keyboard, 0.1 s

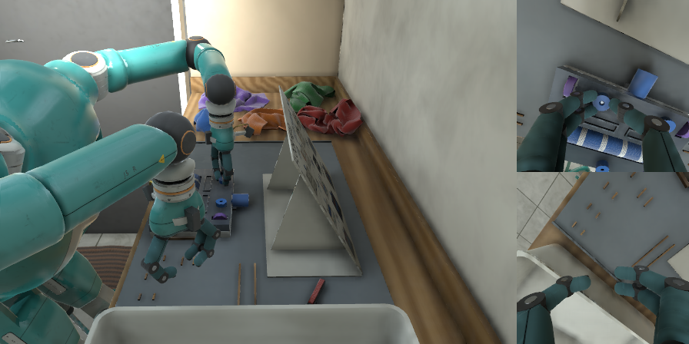R -123 473 524, 0 100 0, 67 0 74, 29, tips 0 -24 130, 12 22 130, -12 22 131. L -90 544 948, -1 100 -1, 34 -1 -94, 15, tips 0 17 145, 12 -16 146, -12 -14 146. Base. Camera 606, 0 49 87, 100 0 0

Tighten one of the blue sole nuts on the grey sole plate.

L> e13 x15
